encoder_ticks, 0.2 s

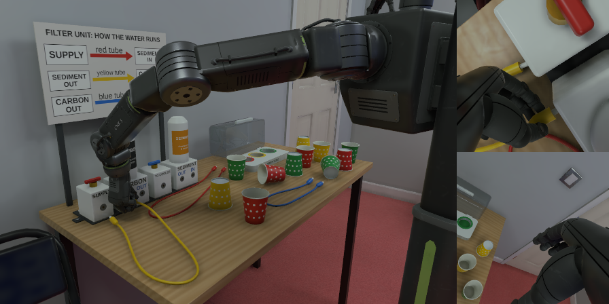R joints 24 136 2 103 133 -69 11, 380 -377 573, 0 0 -100, 100 0 0, 81, tips 13 -10 103, 18 89 104, 3 90 105, -11 90 102, -24 88 86. L joints 76 69 -116 59 123 -52 93, 473 521 44, 35 -67 -65, 28 -59 76, 9, tips 12 -28 104, 20 -50 105, 5 -50 105, -9 -36 47, -18 -35 43. Torso joints 728. Base. Camera -362 755 418, 80 -53 -27, -55 -84 1
2318,3591,2072,3220,3556,1261,2177,81,13,-10,103,18,89,104,3,90,105,-11,90,102,-24,88,86,2917,2836,730,2720,3447,1457,3103,9,12,-28,104,20,-50,105,5,-50,105,-9,-36,47,-18,-35,43,728,0,0,2048

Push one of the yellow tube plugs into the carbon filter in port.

2318,3591,2072,3220,3556,1261,2177,81,13,-10,103,18,89,104,3,90,105,-11,90,102,-24,88,86,2918,2836,730,2720,3447,1458,3104,0,14,-44,99,18,-42,102,5,-43,102,-9,-36,47,-18,-34,44,728,0,0,2048
